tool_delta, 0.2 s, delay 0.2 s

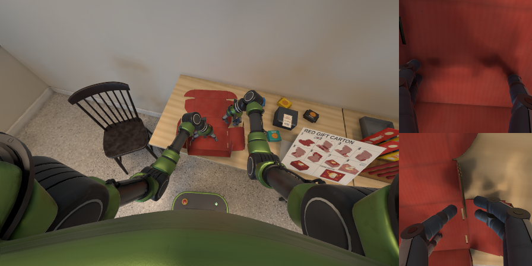R 195 835 491, 0 100 -1, 100 0 -8, 25, tips 0 -21 145, 12 20 146, -12 21 147. L 31 884 399, 0 100 1, 100 0 -7, 126, tips 0 75 146, 12 -74 146, -12 -74 147. Base. Camera 1700, 0 90 45, 100 0 0

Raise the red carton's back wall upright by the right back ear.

R517500500500500500501t500501500i500500500m500500500 L498499509500500501492t500496501i500506502m500509503 B500500500
